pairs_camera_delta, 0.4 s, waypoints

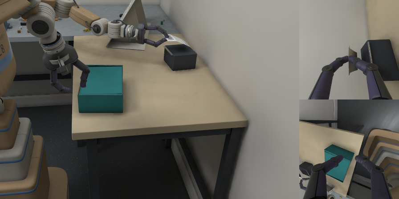R -223 -39 979, 19 67 72, -93 36 -9, 30, tips 0 -24 146, 0 23 147. L 69 -268 1415, 95 19 -23, -5 85 52, 0, tips 0 6 145, 0 -6 146. Base. Camera 636, 5 -85 -52

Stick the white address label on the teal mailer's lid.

R: position x=+12 y=-13 z=+21 rotation rx=-0.4 ry=-6.3 rz=-7.0 grip=-1 thumb thumb_x=+0 thumb_y=-1 thumb_z=+0 index index_x=+0 index_y=+0 index_z=+0 | L: position x=-16 y=+2 z=-20 rotation rx=+0.0 ry=+0.4 rz=+0.3 thumb thumb_x=+0 thumb_y=-14 thumb_z=-7 index index_x=+0 index_y=+20 index_z=-11 | base forward=+0 left=+0 turn_left=+0.0
